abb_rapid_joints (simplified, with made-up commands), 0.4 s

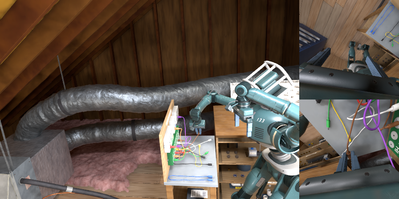R joints 104 65 -106 115 90 -107 -12, 368 -355 145, -19 -33 -92, 88 -48 0, 13. L joints 160 47 -119 98 -42 110 -132, 331 250 448, 0 0 -100, 0 -100 0, 110. Torso joints 377. Base. Camera 886 1316 1038, -10 -94 -32, -98 14 -11
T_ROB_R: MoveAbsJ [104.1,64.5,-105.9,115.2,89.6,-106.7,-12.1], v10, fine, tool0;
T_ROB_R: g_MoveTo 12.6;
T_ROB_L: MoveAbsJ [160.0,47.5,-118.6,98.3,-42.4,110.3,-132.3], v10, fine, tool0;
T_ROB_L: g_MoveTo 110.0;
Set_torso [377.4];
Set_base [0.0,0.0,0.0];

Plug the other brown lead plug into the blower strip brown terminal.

T_ROB_R: MoveAbsJ [107.3,70.4,-105.1,119.0,82.1,-109.2,-33.4], v150, fine, tool0;
T_ROB_R: g_MoveTo 0.5;
T_ROB_L: MoveAbsJ [160.0,47.5,-118.6,98.4,-42.4,110.3,-132.3], v10, fine, tool0;
